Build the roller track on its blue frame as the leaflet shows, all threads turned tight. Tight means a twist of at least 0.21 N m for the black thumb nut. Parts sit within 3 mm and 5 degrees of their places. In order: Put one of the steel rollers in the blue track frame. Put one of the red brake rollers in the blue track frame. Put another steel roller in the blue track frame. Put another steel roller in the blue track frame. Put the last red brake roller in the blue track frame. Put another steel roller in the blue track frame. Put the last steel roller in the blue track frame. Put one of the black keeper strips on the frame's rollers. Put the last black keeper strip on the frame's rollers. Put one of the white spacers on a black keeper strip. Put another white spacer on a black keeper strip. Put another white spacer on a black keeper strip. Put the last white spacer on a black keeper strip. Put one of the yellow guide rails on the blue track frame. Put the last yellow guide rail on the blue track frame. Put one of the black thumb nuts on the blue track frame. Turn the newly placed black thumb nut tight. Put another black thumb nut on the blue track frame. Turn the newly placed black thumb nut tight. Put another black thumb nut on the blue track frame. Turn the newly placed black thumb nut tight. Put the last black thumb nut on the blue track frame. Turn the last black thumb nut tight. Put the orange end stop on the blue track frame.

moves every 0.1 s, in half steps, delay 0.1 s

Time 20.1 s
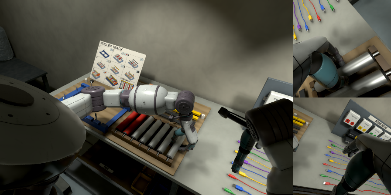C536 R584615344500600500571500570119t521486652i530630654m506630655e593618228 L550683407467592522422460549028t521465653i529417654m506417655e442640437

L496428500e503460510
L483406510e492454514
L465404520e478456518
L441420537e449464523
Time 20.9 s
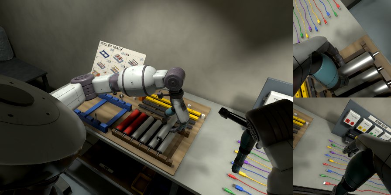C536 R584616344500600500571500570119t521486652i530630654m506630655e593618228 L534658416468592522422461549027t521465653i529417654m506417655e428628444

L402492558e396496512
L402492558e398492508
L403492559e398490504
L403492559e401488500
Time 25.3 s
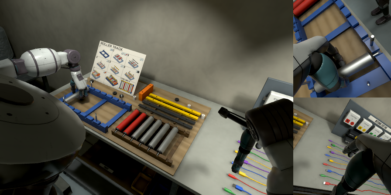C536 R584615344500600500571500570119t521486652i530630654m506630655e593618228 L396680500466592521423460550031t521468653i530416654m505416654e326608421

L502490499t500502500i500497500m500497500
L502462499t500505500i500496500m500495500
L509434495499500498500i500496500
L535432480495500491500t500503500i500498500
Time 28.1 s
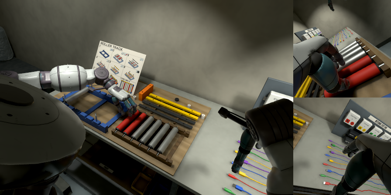C536 R584615344500600500571500570119t521486652i530630654m506630655e593618228 L482672450534592479423540549041t521473653i530412654m505411654e343623432

L500554500
L500548500t500497500i500501500m501501500
L500532500t500494500i500504500m501505500
L498518501
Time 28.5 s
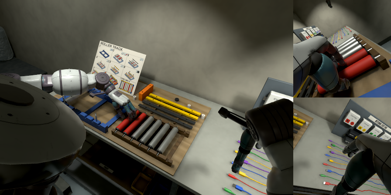C536 R584615344500600500571500570119t521486652i530630654m506630655e593618228 L482682450534592479423540549041t521472653i530412654m505411654e344626432

L502504499t500495500i500504500m500505500
Lt500495500i500499500m500499500
L502500499m500499500
Lt501492498i500505499m500503499
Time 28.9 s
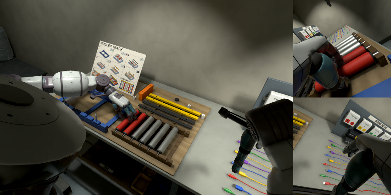C536 R584615343500600500571500570119t521486652i530630654m506630655e593618228 L482684450534592479423540549031t521467654i530415654m506415655e345627432

Lt502484495i500512497m500507498
Lt502477492i500516496m500510497
hold
L502498499t502477493
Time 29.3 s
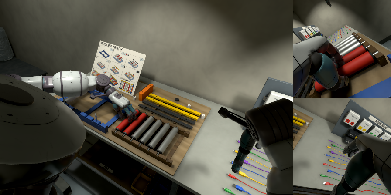C536 R584615344500600500571500570119t521486652i530630654m506630655e593618228 L482684450534592479423540549028t521464653i530416654m506416654e345627432

L500492500
L500480500
L500454500
L500426500
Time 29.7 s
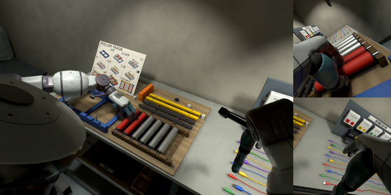C536 R584615344500600500571500570119t521486652i530630654m506630655e593618228 L482683450534592479423540549028t521464653i530417654m506416654e345626432

L498400501e491466501
L494388501501500502500
L480386509503500505500
L461402520506500510500
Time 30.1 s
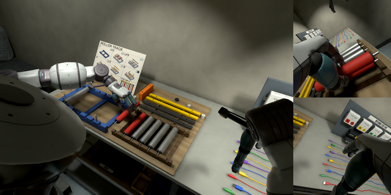C536 R584616344500600500571500570119t521486652i530630654m506630655e593618228 L482664450534592480422539549028t521464653i530417654m506416654e343621432

L436434537510500517500
L419468547513500522500
L409496554515500526500
L405510556516500528500
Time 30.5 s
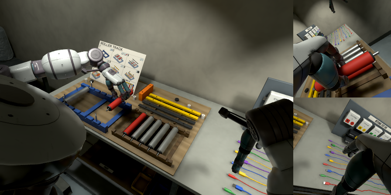C536 R584615344500600500571500570119t521486652i530630654m506630655e593618228 L470650457523596486419527552028t521464653i530417654m506416654e339615430

L404518554516500528500
L404520554516500528500
L404520554516500528500
L405520556516500528500
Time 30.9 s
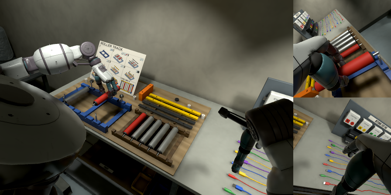C536 R584615344500600500571500570119t521486652i530630654m506630655e593618228 L450653469506600497416506553028t521464653i530417654m506416654e334612427

L405520556516500528500
L405520556517500529500
L405520556519500528500
L409522554518500527500
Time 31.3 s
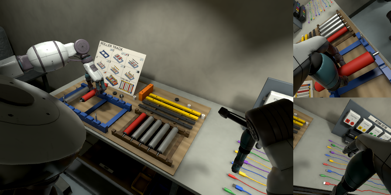C536 R584615344500600500571500570119t521486652i530630654m506630655e593618228 L429657481487599509416484552028t521464653i530417654m506416654e330610424

L411536550515500526500
L420550545514500524500
L446564531510502517500
L474566515506502510500
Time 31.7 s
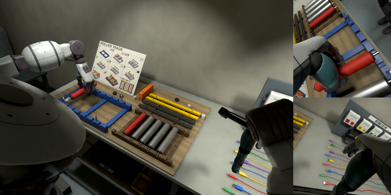C536 R584615344500600500571500570119t521486652i530630654m506630655e593618228 L411664491470594519420465549028t521464653i530416654m506416654e327608422

L493546504
hold
L499500498
hold
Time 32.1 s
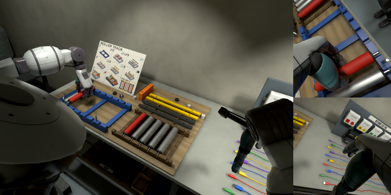C536 R584616344500600500571500570119t521486652i530630654m506630655e593618228 L407673494466592521423460549027t521464653i530416654m506416654e327609422

hold
hold
L501512502
L501524502498500501500
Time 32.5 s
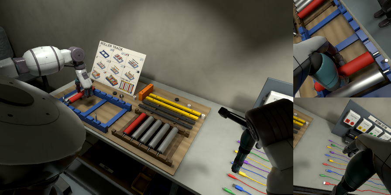C536 R584615344500600500571500570119t521486652i530630654m506630655e593618228 L407673493466592522423460549027t521464653i530416654m506416654e327609422

L500530500
L500528500t501483495i499511497m500507498
L500520500t500494498i500504499m500502499
L500510500t500501500i500499500m500499500
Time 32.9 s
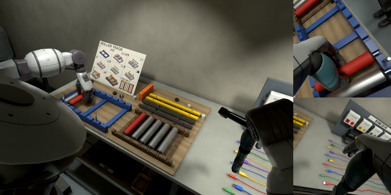C536 R584615344500600500571500570119t521486652i530630654m506630655e593618228 L407679494466592521423460549028t521464653i530416654m506416654e327610422

L502502499
L503500498i500499500m500499500
L503498498t500501500m500499500
L502490499t500502500i500497500m500497500
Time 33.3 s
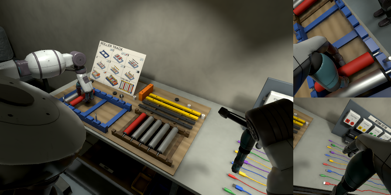C536 R584615344500600500571500570119t521486652i530630654m506630655e593618228 L407680494466592521423460549031t521466653i530415654m506414654e328610422

L502464499t500504500i500496500m500497500
L507436496t500504500i500497500m500498500
L534432478t500504500
L565450460
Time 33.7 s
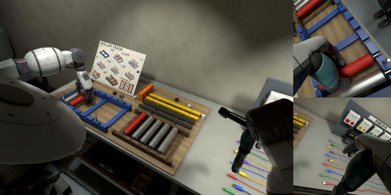C536 R584615344500600500571500570119t521486652i530630654m506630655e593618228 L408673493466592521423460549038t521470653i530411654m506411654e327609422

L590474447i500501500e528508523
L598490445
L599498444
L597504441
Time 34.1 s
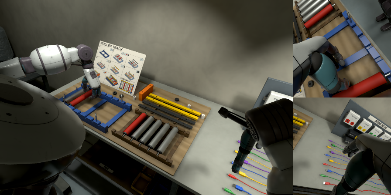C536 R584615344500600500571500570119t521486652i530630654m506630655e593617228 L424666484466592522423460549040t521472653i530412654m506411654e332611426

L597500441
L599498440e550516531
L597500441
L598498442
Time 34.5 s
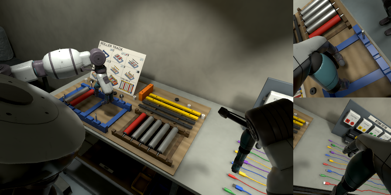C536 R584615344500600500571500570119t521486652i530630654m506630655e593618228 L444666471466592521423460549040t521472653i530412654m506411654e342615432

L600500441
L600500441i500499500
L597500441
L598498442501500497500
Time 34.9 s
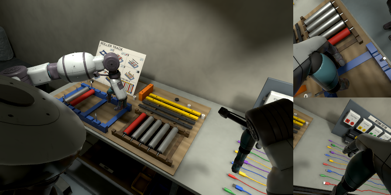C536 R584615344500600500571500570119t521486652i530630654m506630655e594618228 L464666459466592521423460549040t521472653i530412654m506411654e357620439

L598500442e581516524
L599498440e585512522
L597498441
L599500440
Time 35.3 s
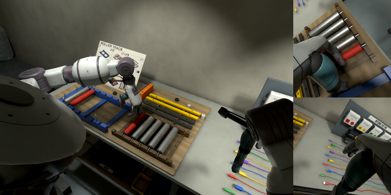C536 R584615344500600500571500570119t521486652i530630654m506630655e593618228 L484666447466592522422460549040t521472653i530411654m506411654e374624444

L598500442
L598500442e600510509
L598500442
L598498442
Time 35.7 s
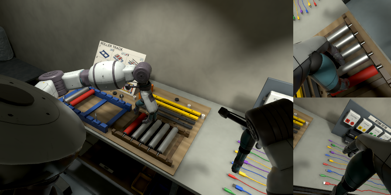C536 R584615344500600500571500570119t521486652i530630654m506630655e593618228 L504665435467592521422460549040t521472653i530411654m506411654e395627447

L599498440
L598500442e603504490
L597504441e601502487
L592510444502500499500e595502484
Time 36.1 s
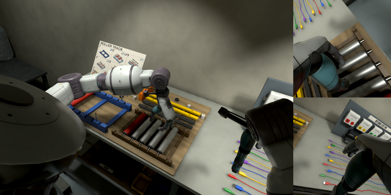C536 R584615344500600500571500570119t521486652i530630654m506630655e593618228 L525665423466592521422460549040t521472653i530411654m506411654e417629446

L566530459
L538546478
L512538493
L502516499
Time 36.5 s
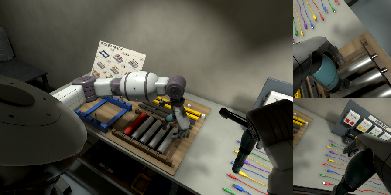C536 R584616343500600500571500570119t521486652i530630654m506630655e593618228 L539671414466591522423460549040t521472653i530411654m506411654e431631443

hold
hold
L500522500
L501544502
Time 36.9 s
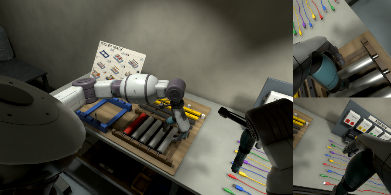C536 R584615344500600500571500570119t521486652i530630654m506630655e593618228 L539672414467592522422460549040t521472653i530411654m506411654e431632443

L499554503
L501544502t500499500i500501500m500502500
L500532500t500496500i500504500m500505500
L499518498m500505500
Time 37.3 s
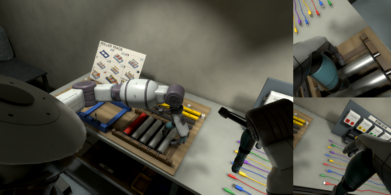C536 R584615344500600500571500570119t521486652i530630654m506630655e593618228 L540681414467592522422460549040t521472653i530411654m506412654e430637442

Lt500496500i500504500m500505500
Lt500501500i500504500m500505500
L498500501i500504500m500501500
Li500504500
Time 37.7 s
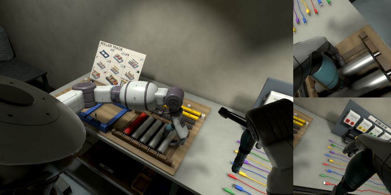C536 R584615344500600500571500570119t521486652i530630654m506630655e593618228 L539684414467592522422460549032t521469653i530416654m506417655e430638442

Li500501500
Lt501491499i500504499m500505499
Lt502482496i500510497m500508498
L500498500t503476493i499515495m500510496
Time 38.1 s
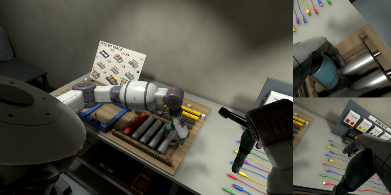C536 R584615344500600500571500570119t521486652i530630654m506630655e593618228 L539684414467592522422460549030t521468653i530418654m506418655e430638442

L500492500
L498482501t502477494i499515496m501511497
L495458503i500515496m501510497
L484436509e490466511
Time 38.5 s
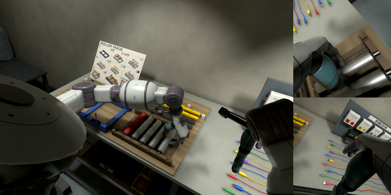C536 R584616344500600500571500570119t521486652i530630654m506630655e593618228 L539682414467592522422460549028t521467653i529419654m506419655e430638442

L459432524e459464517
L429446541e430470520
L410462553e409482519
L405470556e402482515
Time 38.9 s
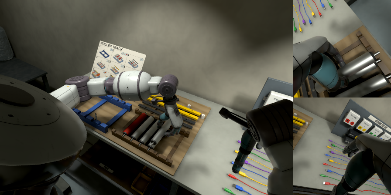C536 R584616343500600500571500570119t521486652i530630654m506630655e593618228 L529670420467592522422460549028t521467653i530419654m506419655e423631445

L405476556e402484511
L408474556e406484506
L407474555e406482502
L407474555e407478499
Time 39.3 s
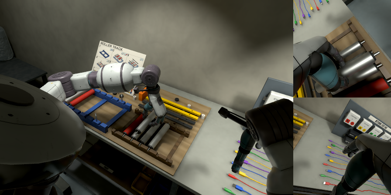C536 R584615344500600500571500570119t521486652i530630654m506630655e593618228 L510665432467592522422461549028t521467653i530419654m506419655e403628447

L407474555e405476496
L406474557
L406472557
L407474555
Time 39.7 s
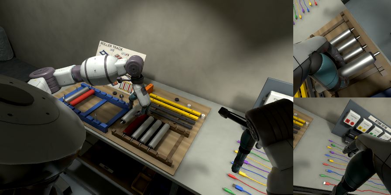C536 R584615344500600500571500570119t521486652i530630654m506630655e593618228 L490659443467592522422461549028t521467653i530419654m506419655e383624446

L407474555
L407474555
L407476555e421474477
L407474555e425474474
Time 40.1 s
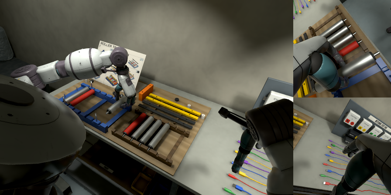C536 R584615344500600500571500570119t521486652i530630654m506630655e593618228 L471654455467592522422461549028t521467653i530419654m506419655e366620442

L407472555e426474472
L407474555
L408474556
L408476556
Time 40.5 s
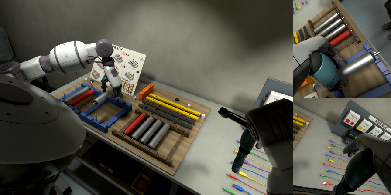C536 R584615344500600500571500570119t521486652i530630654m506630655e593617228 L452649466467592522422461549028t521467653i530419654m506419655e351614437

L406474557
L407476555
L406484553500500500500
L409502554
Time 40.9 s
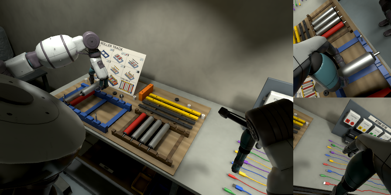C536 R584615344500600500571500570119t521486652i530630654m506630655e593618228 L433645478467592522422461549028t521467653i530419654m506419655e340611431

L424538544
L446572531
L472598516
L491604508
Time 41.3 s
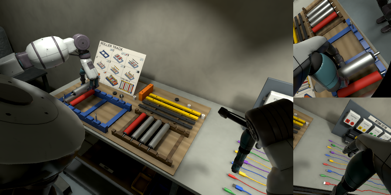C536 R584615344500600500571500570119t521486652i530630654m506630655e593617228 L419654486467592521422461549028t521467653i530419654m506419655e331609425

L500594500t501477493
L502574499
L499540498
hold
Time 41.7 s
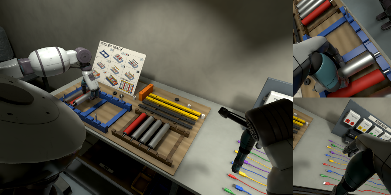C536 R584615344500600500571500570119t521486652i530630654m506630655e593617228 L418672487467592521422460549028t521467653i530419654m506419655e330610424

hold
L502498499
hold
hold
L502514499
